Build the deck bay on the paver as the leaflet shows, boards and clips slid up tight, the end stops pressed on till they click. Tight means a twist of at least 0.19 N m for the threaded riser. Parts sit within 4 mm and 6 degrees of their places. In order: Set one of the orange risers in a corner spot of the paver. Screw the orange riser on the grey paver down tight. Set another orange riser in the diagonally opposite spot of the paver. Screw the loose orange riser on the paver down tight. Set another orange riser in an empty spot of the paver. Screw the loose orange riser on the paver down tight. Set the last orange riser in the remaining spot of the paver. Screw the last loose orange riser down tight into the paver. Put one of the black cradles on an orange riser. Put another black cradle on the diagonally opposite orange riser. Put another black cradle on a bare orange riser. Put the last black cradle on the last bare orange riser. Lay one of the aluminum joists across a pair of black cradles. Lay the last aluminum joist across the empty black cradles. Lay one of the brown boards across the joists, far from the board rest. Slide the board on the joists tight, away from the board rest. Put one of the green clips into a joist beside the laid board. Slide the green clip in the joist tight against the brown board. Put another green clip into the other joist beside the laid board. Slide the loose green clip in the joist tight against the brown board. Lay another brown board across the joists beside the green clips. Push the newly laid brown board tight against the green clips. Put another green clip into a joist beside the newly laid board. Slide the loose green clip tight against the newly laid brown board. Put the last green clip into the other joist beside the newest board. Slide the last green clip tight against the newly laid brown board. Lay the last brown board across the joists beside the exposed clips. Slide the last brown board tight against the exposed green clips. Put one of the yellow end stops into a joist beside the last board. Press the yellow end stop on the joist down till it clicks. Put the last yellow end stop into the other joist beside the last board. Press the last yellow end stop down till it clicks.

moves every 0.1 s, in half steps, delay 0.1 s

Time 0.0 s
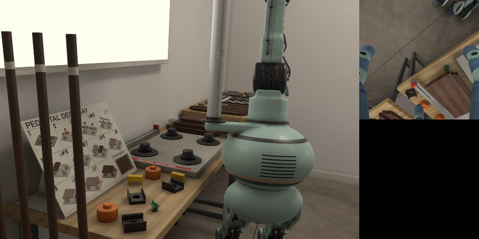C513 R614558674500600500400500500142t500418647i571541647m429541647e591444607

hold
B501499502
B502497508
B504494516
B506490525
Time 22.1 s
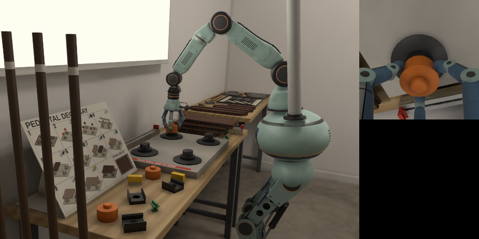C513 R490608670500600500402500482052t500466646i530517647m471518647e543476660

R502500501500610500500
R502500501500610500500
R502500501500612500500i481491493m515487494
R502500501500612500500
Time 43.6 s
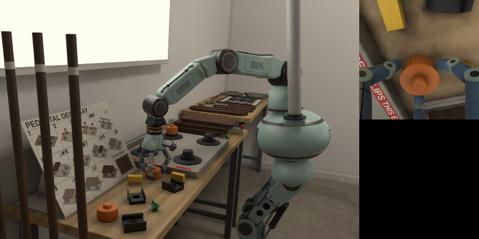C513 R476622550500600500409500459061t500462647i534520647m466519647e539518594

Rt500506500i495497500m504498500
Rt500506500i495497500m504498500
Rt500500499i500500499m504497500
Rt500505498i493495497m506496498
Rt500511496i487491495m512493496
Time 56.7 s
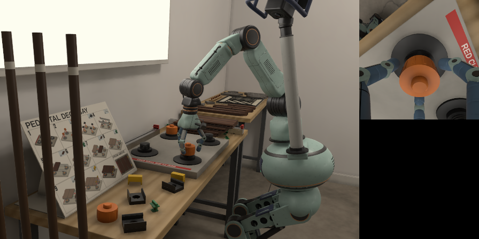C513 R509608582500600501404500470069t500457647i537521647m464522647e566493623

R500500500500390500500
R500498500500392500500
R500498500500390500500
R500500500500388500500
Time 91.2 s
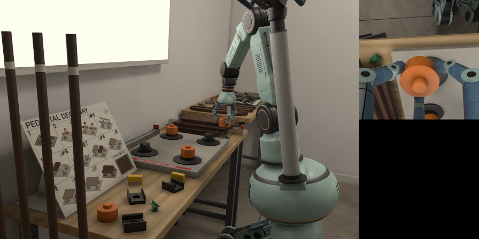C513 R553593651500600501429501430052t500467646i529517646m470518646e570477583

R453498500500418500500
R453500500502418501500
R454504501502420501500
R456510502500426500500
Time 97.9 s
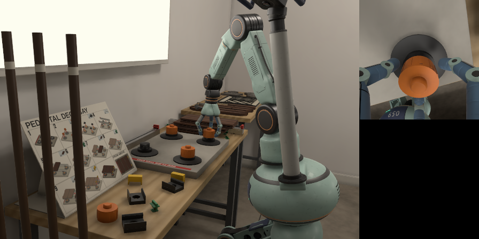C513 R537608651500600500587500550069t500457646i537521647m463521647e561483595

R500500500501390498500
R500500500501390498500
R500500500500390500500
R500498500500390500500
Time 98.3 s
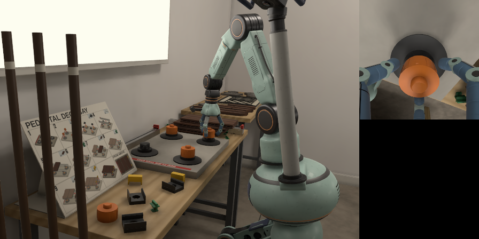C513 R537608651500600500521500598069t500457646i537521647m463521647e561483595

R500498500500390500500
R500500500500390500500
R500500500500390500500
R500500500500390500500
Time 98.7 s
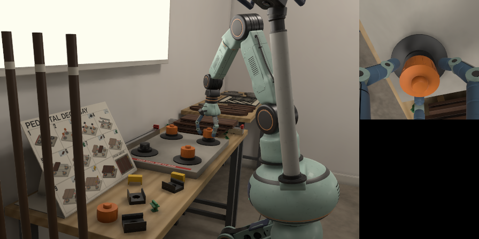C513 R537608651500600500441500581069t500457646i537521647m463521647e561483595

R500500500500388500500
R500500500502390501500
R500500500503392499500
R500498500501390498500
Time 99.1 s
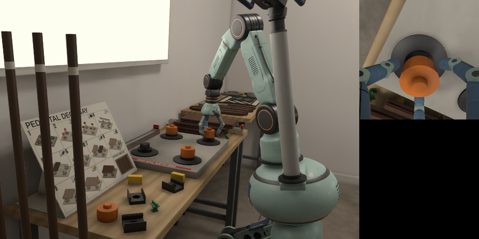C513 R537607651500600500401500511069t500457646i537521647m463521647e561483594

R500498500500388500500
R500500500500392500500
R500500500500392500500
R500500500500390500500
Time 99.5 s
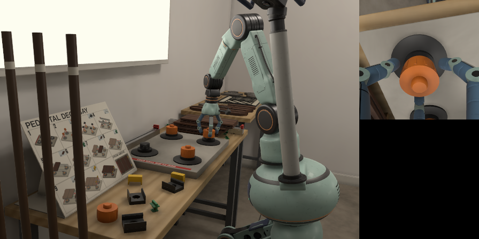C513 R537607651500600500426500433069t500457646i537521647m463522647e561483595

R500500500502392501500
R500500500502398501500
R500500500501418498500
R500500500501442498500t500505500i495497500m504497500
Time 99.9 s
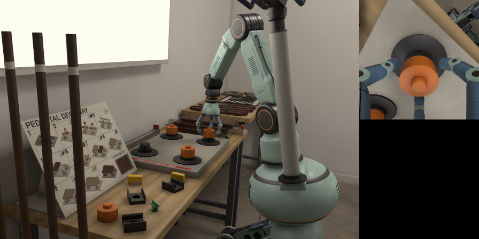C513 R537607651500600500495500400069t500457646i537521647m463521647e561483595

R500500500500468500500
Rt500505500m505497500
Rt500505500i495497500m505497500
Rt500505500i495497500m505497500
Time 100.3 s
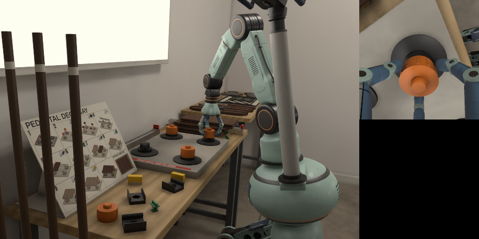C513 R537607651500600500515500401059t500463646i533519647m467519647e561483595

Rt500505500i495497500m505497500
Rt500501500i499499499m502499499
Rt500505498i492496497m508495497
Rt500511497i486492495m515491495
Rt500514495i482490493m518489493
R500498500500504500500
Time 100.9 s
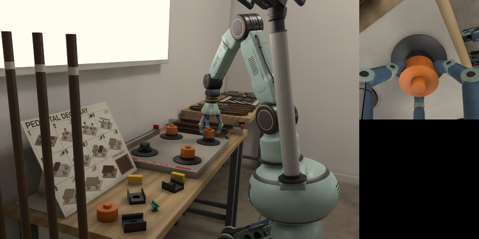C513 R537607651500600500514500401052t500466646i529516646m470517647e561483595

R500498500500526500500t500513496
R500500500500554500500
R500500500500580500500
R500500500500600500500
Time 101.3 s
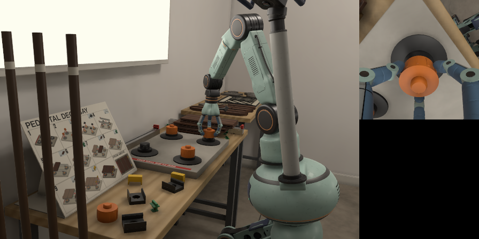C513 R537607651500600500477500403052t500466646i529516646m470518647e561483595

R500500500500608500500
R500500500500610500500
R500500500500610500500
R500500500499610502500
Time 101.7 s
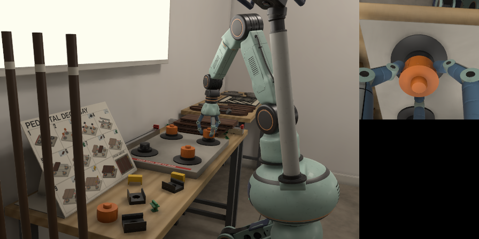C513 R537608651500600500413500451052t500466646i529516646m470518647e561483595

R502500501499610502500
R502500501498612499500
R500500500498610499500
R502500501500610500500
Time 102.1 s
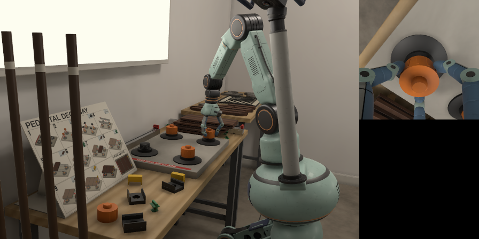C513 R537608651500600500405500532052t500466646i529516646m471518646e561483595

R502500501500610500500
R502500501499608502500i482491494m516487494
R502500501499608502500
R502500501500610500500
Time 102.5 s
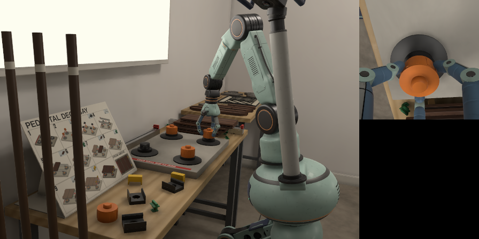C513 R537608651500600500460500592052t500466646i530516646m471518646e561483595

R502500501500610500500
R502500501500608500500
R502500501500610500500
R501500498499610502500
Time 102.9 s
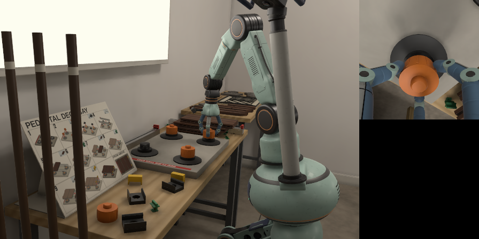C513 R537608651500600500541500591052t500466646i529516646m471517646e561483595

R501500498499610502500
R501500498498610499500
R500500500498610499500
R500500500500610500500i482493494m515488494
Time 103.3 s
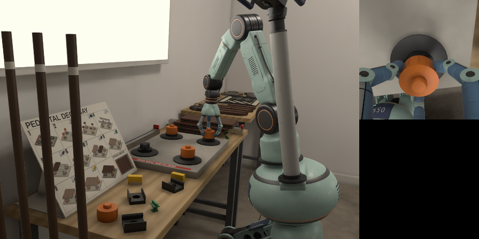C513 R537608651500600500595500530052t500466646i529516646m471517647e561483595

R501500498500610500500
R501500498500612500500
R500500500500608500500
R500500500500602500500
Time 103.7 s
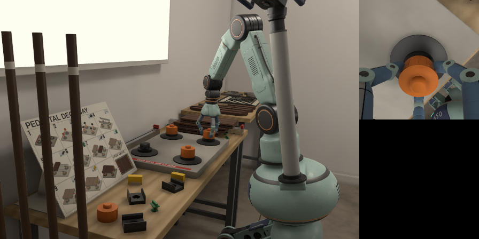C513 R537608651500600500587500451052t500466646i528516646m470517647e561483595

R500500500500584500500
R500500500500558500500
R500498500500530500500
hold
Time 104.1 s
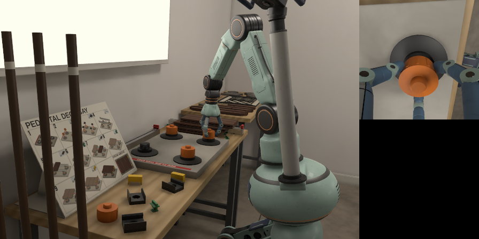C513 R537608651500600500556500417052t500466646i528517646m470516647e561483595

Ri484491494m517489493
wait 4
R498498499
hold
hold
Rt500507498i492495497m509494497
Rt500501500i499500500m500500501
Rt500498500i502501500m498501500
R500498500t500496500i503502500m496502500
Rt500492500i507504500m494504499
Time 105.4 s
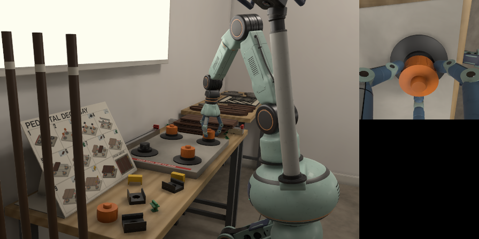C513 R537608651500600500555500417056t500464646i530518647m468518647e561483595

Ri507504500
Rt500496500i505503500
Ri502501500m499501500
R500500500500486500500
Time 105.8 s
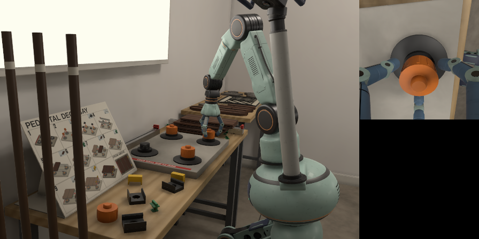C513 R537608651500600500555500417069t500457646i537521647m463521646e561483595

R500500500500460500500
R500500500500432500500
R500500500500410500500
R500500500500396500500
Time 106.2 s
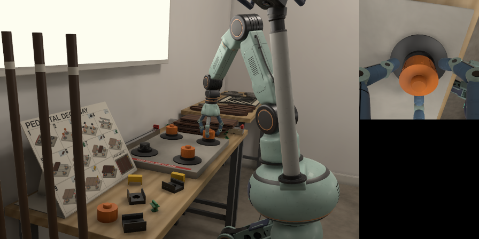C513 R537608651500600500582500443069t500457646i537521647m463521646e561483595

R500500500500392500500
R500500500500390500500
R500500500502390501500
R500500500502390501500
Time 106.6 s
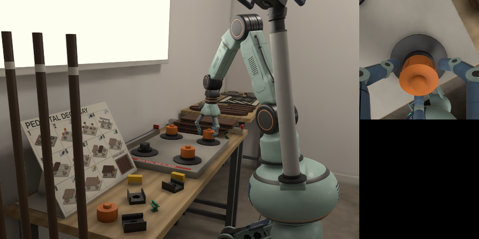C513 R537608651500600500597500522069t500457646i537521647m463521646e561483595

R500500500500392500500
R500500500500392500500
R500500500500390500500
R500500500500390500500
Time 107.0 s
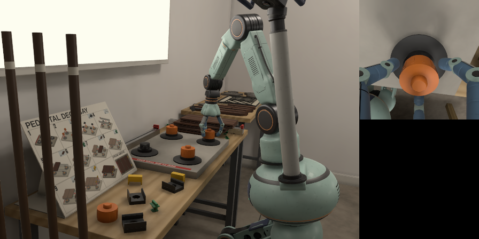C513 R537608651500600500549500587069t500457646i537521647m463521646e561483595

R500500500500390500500
R500500500500390500500
R500500500501390498500
R500500500503390499500
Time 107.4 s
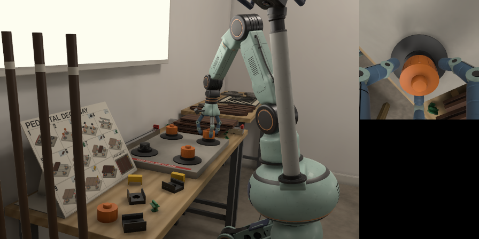C513 R537608651500600500469500595069t500457646i537521647m463521646e561483595

R500500500502390501500
R500500500500392500500
R500500500500390500500
R500500500500388500500
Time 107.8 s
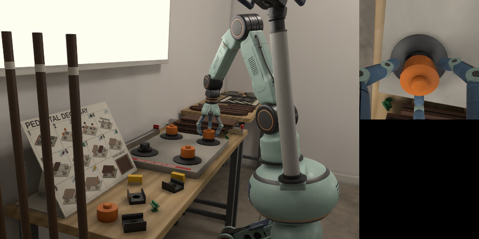C513 R537608651500600500408500540069t500457646i537521647m463521646e561483595

R500500500501390498500
R500500500501388498500
R500500500500392500500
R500500500500390500500
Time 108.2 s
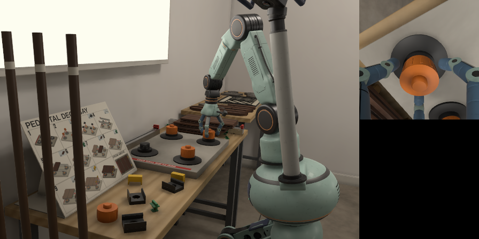C513 R537608651500600500409500459069t500457646i537521647m463521646e561483595

R500500500502390501500
R500500500502390501500
R500500500501394498500
R500500500501408498500
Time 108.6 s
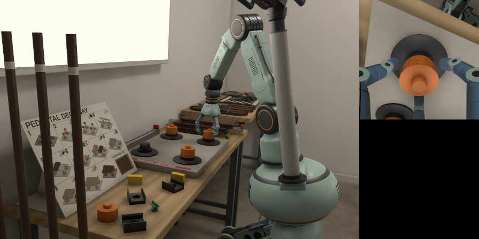C513 R537608651500600500469500405069t500457646i537521647m463521646e561483595

R500500500500430500500
R500500500500456500500t500505500i496497500m504498500
R500500500500482500500
Rt500505500i496497500m504498500
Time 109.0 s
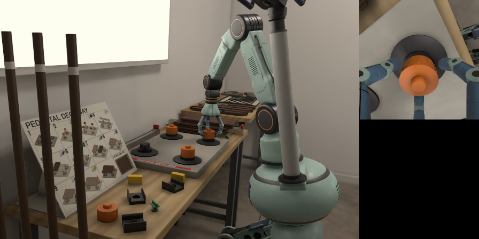C513 R537608651500600500514500401066t500459647i535520647m464520647e561483595

Rt500505500i495498500m504498500
Rt500505500i495498500m504498500
Rt500505500i495498500m504497500
Rt500499500i495497500m504497500
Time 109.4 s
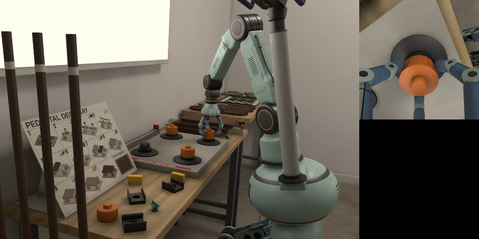C513 R537608651500600500514500401055t500465647i530518647m469518647e561483595

Rt500503499i496497499m504497499
Rt500509497i489494496m510494496
Rt500515496i484491494m516491494
R500500500500514500500i483491493m517491494
R500500500500540500500
R500500500500568500500t500513496m516490494
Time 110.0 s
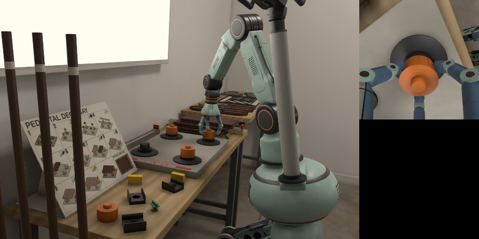C513 R537608651500600500506500400052t500466646i529517646m470518646e561483595

R500500500500592500500
R500500500500604500500
R500500500499608502500
R500500500499610502500
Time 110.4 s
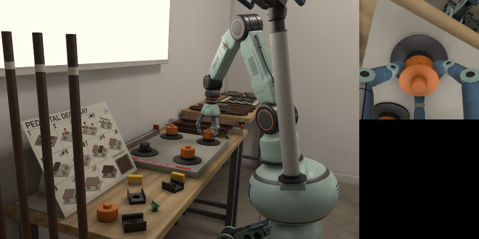C513 R537608651500600500440500420052t500466646i529517646m470518646e561483595

R500500500500610500500
R500500500498610499500
R500500500497612501500
R500500500499610502500
